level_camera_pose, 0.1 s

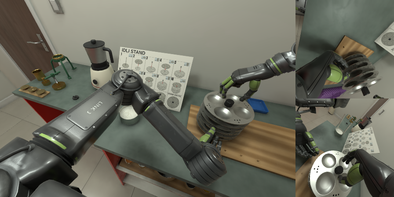R 336 325 357, 0 100 0, -92 0 39, 47, tips 15 16 124, 23 78 125, 6 78 125, -10 40 66, -21 40 60. L 247 426 260, 64 4 77, 3 -100 3, 12, tips 15 -33 125, 21 -60 126, 4 -61 125, -12 -61 121, -28 -63 110. Base. Camera 541, 0 69 73, 100 0 0
R584581339500600500408500539047t500500500i500500500m500500500r500500500l500500500 L562606315564504577503400503012t500500500i500500500m500500500r500500500l500500500 B500500500

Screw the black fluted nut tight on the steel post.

Ri501500500r500501499 L562606316564504577503400503012m500500501
